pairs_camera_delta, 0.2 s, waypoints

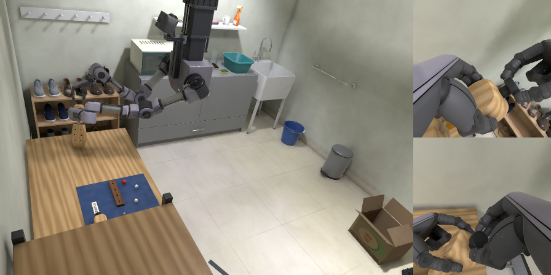R -799 -235 1788, -8 99 14, -99 -7 -9, 28, tips 15 24 125, 22 66 126, 5 67 126, -12 43 56, -28 41 51. L -800 -175 1790, -17 -23 96, 98 4 18, 50, tips 15 -14 124, 23 -79 125, 5 -79 125, -12 -41 57, -27 -39 52. Base. Camera 1200, 18 -82 -54

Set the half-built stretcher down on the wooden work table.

R: position x=+0 y=-1 z=+0 rotation rx=+0.2 ry=+0.6 rz=-0.1 thumb thumb_x=+0 thumb_y=+0 thumb_z=-1 index index_x=+0 index_y=+0 index_z=+0 middle middle_x=+0 middle_y=+0 middle_z=+0 ring ring_x=+0 ring_y=+0 ring_z=+0 little little_x=+0 little_y=+0 little_z=+0 | L: position x=+0 y=+0 z=+0 rotation rx=+0.0 ry=+0.1 rz=-0.1 grip=-15 thumb thumb_x=+3 thumb_y=-35 thumb_z=-9 index index_x=-1 index_y=+18 index_z=-3 middle middle_x=+0 middle_y=+17 middle_z=-5 ring ring_x=+0 ring_y=-1 ring_z=-1 little little_x=+0 little_y=-1 little_z=-1 | base forward=+0 left=+0 turn_left=+0.0
